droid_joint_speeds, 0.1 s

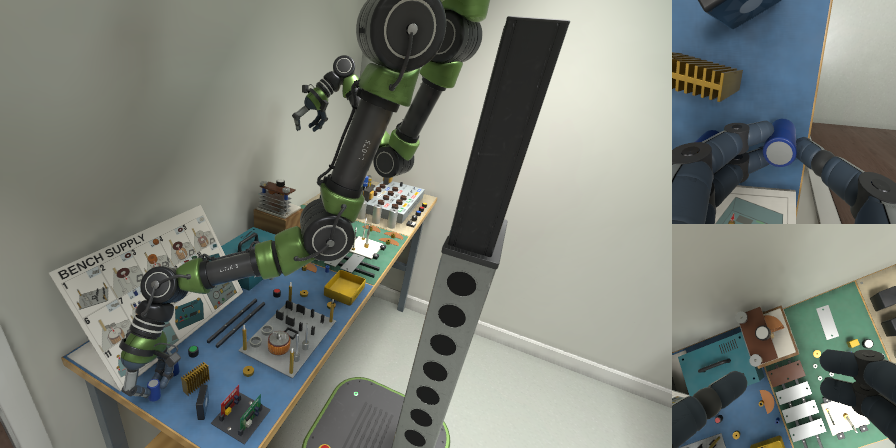R joints 17 12 128 47 -110 110, 532 -268 1244, 37 -4 -93, -27 -96 -6, 52, tips 0 -36 132, 12 34 133, -12 34 133. L joints 36 8 66 -39 -55 -108, 412 530 849, 0 0 -100, -1 100 0, 15, tips 0 16 144, 12 -17 146, -12 -16 146. Torso joints 828. Base. Camera -131 866 1556, 36 -81 -46, -89 -45 9

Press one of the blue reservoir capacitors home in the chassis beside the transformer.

[0.00, 0.00, 0.00, 0.00, 0.00, 0.00, 0.58, 0.000, 0.000, 0.000, 0.000, 0.000, 0.000, 0.000, 0.000, 0.000, -0.14, -0.27, 0.76, 0.07, -0.58, -0.06, 1.00, 0.000, 0.000, 0.000, 0.000, 0.000, 0.000, 0.000, 0.000, 0.000, 0.000, 0.000, 0.000, 0.00]
